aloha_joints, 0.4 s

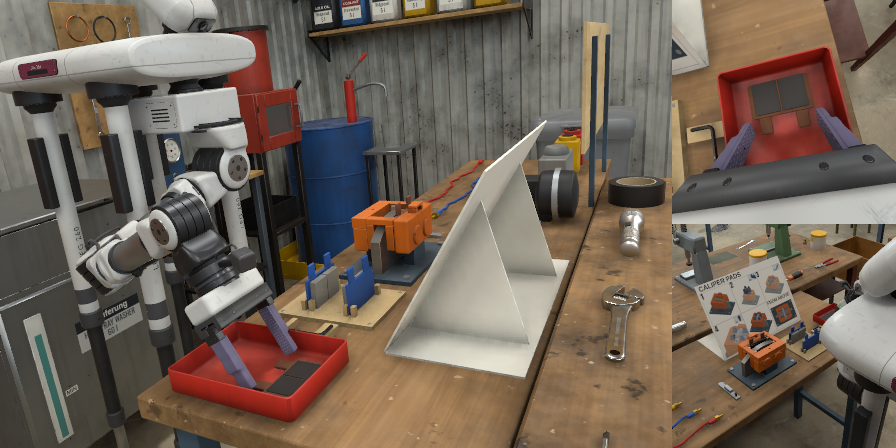R joints 96 69 -66 92 -105 84 -12, 669 -448 25, 50 0 -86, 1 -100 0, 86. Torso joints 579. Base. Camera 1107 -962 400, -49 82 -28, 87 48 -11
[1.676, 1.212, -1.148, 1.613, -1.832, 1.465, -0.209, 0.79, 0.579, 0.000, 0.000, 0.000]

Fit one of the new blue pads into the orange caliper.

[1.655, 1.269, -1.114, 1.601, -1.790, 1.508, -0.185, 0.79, 0.579, 0.000, 0.000, 0.000]
